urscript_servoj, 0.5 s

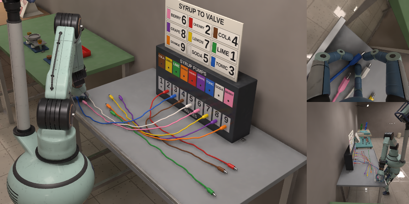R joints -53 43 111 -34 -10 76, 311 501 12, 19 51 -84, 96 11 28, 26, tips 0 -21 131, 18 10 132, -18 11 131. Torso joints 305. Base. Camera -477 -1204 1101, 52 68 -52, 79 -61 0
servoj([-0.9192, 0.7445, 1.9374, -0.5887, -0.1782, 1.3186])
rq_move(208)
set_thumb([0.000, -0.021, 0.131])
set_index([0.018, 0.010, 0.132])
set_middle([-0.018, 0.011, 0.131])
set_torso([0.305])
set_base([0.000, 0.000, 0.0000])

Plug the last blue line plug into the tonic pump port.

servoj([-0.9175, 0.7499, 1.9422, -0.5641, -0.1875, 1.2918])
rq_move(207)
set_thumb([0.000, -0.020, 0.133])
set_index([0.017, 0.010, 0.133])
set_middle([-0.017, 0.010, 0.132])
